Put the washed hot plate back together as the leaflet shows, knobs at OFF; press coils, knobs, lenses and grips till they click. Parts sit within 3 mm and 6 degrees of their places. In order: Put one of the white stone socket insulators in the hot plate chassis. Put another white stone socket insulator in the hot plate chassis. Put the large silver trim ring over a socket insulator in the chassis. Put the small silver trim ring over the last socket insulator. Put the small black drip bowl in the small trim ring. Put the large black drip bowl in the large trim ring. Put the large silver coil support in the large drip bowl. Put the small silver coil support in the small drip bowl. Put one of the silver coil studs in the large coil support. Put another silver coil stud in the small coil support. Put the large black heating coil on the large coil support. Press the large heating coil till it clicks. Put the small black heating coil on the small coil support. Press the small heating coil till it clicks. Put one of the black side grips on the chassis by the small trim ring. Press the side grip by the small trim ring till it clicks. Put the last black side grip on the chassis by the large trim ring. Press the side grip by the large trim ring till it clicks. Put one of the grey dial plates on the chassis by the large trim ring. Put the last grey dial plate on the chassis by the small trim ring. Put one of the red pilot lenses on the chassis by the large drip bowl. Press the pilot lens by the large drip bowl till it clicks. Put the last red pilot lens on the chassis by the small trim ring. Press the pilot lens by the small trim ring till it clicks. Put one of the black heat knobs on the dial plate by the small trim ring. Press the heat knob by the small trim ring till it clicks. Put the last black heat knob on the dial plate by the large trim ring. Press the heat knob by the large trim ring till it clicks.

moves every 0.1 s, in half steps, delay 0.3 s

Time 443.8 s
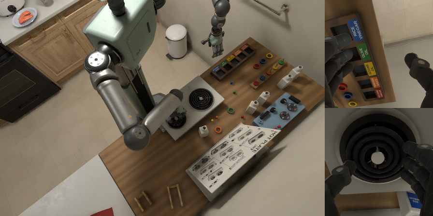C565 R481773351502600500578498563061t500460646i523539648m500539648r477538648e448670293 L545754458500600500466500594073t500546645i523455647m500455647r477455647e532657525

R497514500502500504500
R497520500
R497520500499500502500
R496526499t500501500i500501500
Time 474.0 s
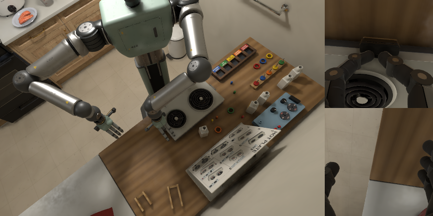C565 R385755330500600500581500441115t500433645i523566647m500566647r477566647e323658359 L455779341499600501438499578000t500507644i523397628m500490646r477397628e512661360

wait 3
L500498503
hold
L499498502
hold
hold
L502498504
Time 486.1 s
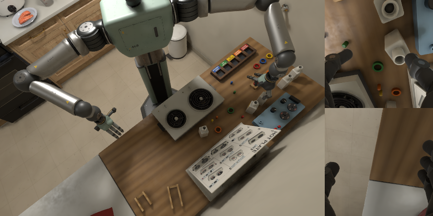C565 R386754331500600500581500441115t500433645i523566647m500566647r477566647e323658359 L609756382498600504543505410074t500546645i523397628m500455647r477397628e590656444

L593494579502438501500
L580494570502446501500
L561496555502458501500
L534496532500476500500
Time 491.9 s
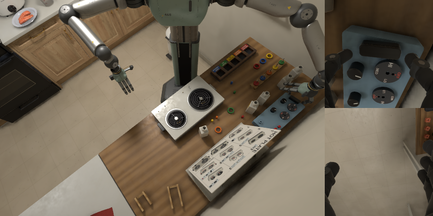C565 R400754405500600500552500414115t500433645i523566647m500566647r477566647e353658456 L664782376495600505569507428074t500546645i523397628m500455647r477397628e629670424

hold
L498496503
hold
hold
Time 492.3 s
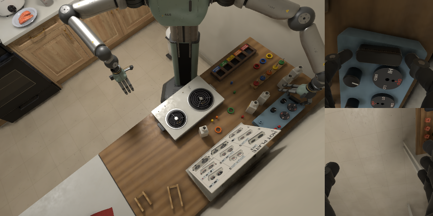C565 R400754405500600500552500414115t500433645i523566647m500566647r477566647e353658456 L664785376495600505569507428074t500546645i523397628m500455647r477397628e628671423

hold
Lt500491501m500509500
Lt500491501m500510500
Lt500493500
Lt500496500m500505500
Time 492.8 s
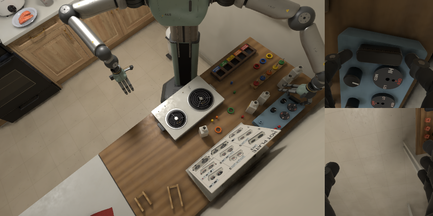C565 R400754405500600500552500414115t500433645i523566647m500566647r477566647e353658456 L664785376495600505569507428073t500546645i523397628m500455647r477397628e628671424

Lt500494499m500508499
Lt500491498m500512498
Lt500489497m500513498
Lt500488497m500515498
Lt500488497
Lt500487498
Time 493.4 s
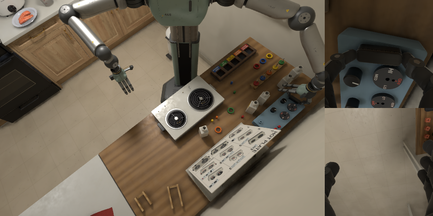C565 R400754405500600500552500414115t500433645i523566647m500566647r477566647e353658456 L664785376495600505569507428059t500539645i523397628m500462647r477397628e628671424

hold
hold
L498476503
L498448503
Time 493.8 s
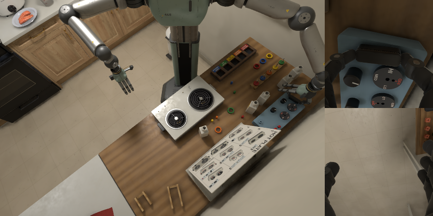C565 R400754405500600500552500414115t500433645i523566647m500566647r477566647e353658456 L664785376495600505569507428059t500538644i523397628m500461647r477397628e628671424

L496412502
L483392502
L450404499
L412432495502502501500
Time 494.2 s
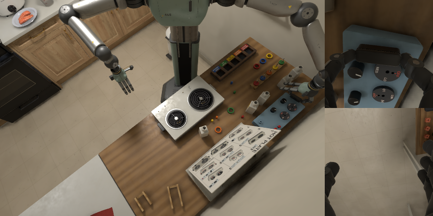C565 R400754405500600500552500414115t500433645i523566647m500566647r477566647e353658456 L664775376496600505569507428059t500537644i523397628m500461647r477397628e631665428

L389460489502504501500
L379478489
L377490495501502498500
L377494505
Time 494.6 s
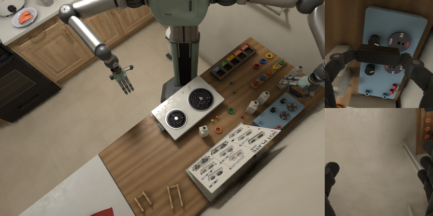C565 R400754405500600500552500414115t500433645i523566647m500566647r477566647e353658456 L651760375495600505568507427059t500537644i523397628m500461647r477397628e635660436

L378496516502502501500e501494496
L379496527500504503500e501492496
L382500537
L384504547
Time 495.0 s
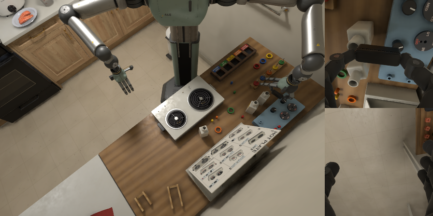C565 R400754405500600500552500414115t500433645i523566647m500566647r477566647e353658456 L621759375497600506567507426059t500537644i523397628m500461647r477397628e636659438

L389506550502502501500
L386506551500504500500
L389506550
L389506550502502501500
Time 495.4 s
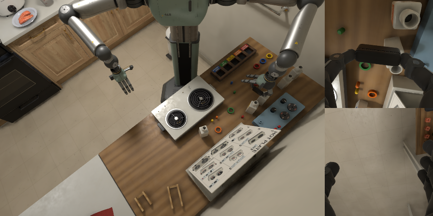C565 R400754405500600500552500414115t500433645i523566647m500566647r477566647e353658456 L596759384496600506566507425059t500537644i523397628m500461647r477397628e635659437

L389506550502502501500e471500437
L389504550e461496423
L386504551499502502500
L392510550500504500500
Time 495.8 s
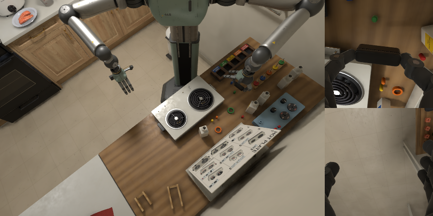C565 R400754405500600500552500414115t500433645i523566647m500566647r477566647e353657456 L572761395497600506564507424059t500537644i523397628m500461647r477397628e631660427

L399528548
L416548538502502501500
L451564523
L485568509
